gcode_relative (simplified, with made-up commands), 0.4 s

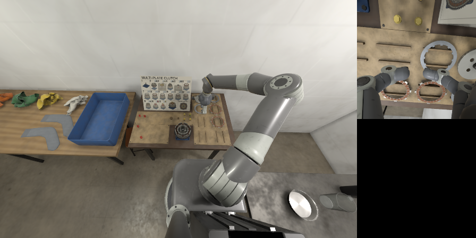R 623 -21 89, -1 0 -100, 100 4 -1, 24, tips 0 -25 158, 30 125 157, 0 22 161, -30 125 157. Camera 11 158 874, 55 1 -84, 3 -100 0

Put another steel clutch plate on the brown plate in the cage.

G91 G1 X5.4 Y-2.3 Z-47.1 A0.3 B0.1 C-1.5 S24.2
